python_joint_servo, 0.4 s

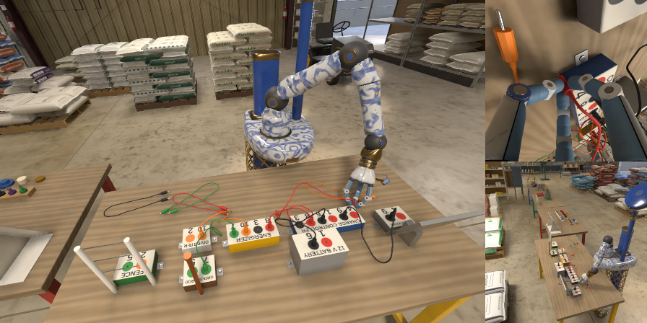R joints -54 49 -13 109 -50 31 135, 473 213 40, 40 -36 -84, 60 -58 54, 10, tips 0 -12 145, 13 4 146, -13 2 145. Torso joints 580. Base. Camera 1004 -274 714, -80 8 -60, 14 99 -6
arm.servo_j([-0.951, 0.863, -0.222, 1.899, -0.868, 0.542, 2.356])
arm.gripper.move(0.010)
arm.move_thumb(0.000, -0.012, 0.145)
arm.move_index(0.013, 0.004, 0.146)
arm.move_middle(-0.013, 0.002, 0.145)
torso.move(0.580)
base.move(0.000, 0.000, 0.000)

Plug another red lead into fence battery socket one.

arm.servo_j([-0.931, 0.875, -0.234, 1.893, -0.879, 0.523, 2.347])
arm.gripper.move(0.000)
arm.move_index(0.009, 0.005, 0.145)
arm.move_middle(-0.010, 0.005, 0.146)
